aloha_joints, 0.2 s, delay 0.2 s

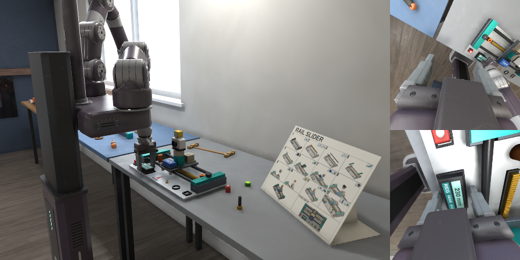R joints -57 65 25 85 0 5 -33, 261 115 33, 0 0 -100, 100 0 0, 61. L joints 34 10 10 127 0 32 -14, 303 353 351, 0 0 -100, 34 -94 0, 85. Torso joints 869. Base. Camera -410 -1140 567, 59 77 -24, 79 -61 -1
[0.590, 0.182, 0.172, 2.221, 0.001, 0.564, -0.241, 0.91, -0.988, 1.142, 0.428, 1.478, -0.006, 0.094, -0.574, 0.65, 0.869, 0.000, 0.000, 0.000]

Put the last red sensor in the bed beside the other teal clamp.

[0.589, 0.181, 0.173, 2.222, 0.000, 0.563, -0.240, 0.91, -0.979, 1.001, 0.442, 1.592, -0.004, 0.109, -0.576, 0.36, 0.869, 0.000, 0.000, 0.000]
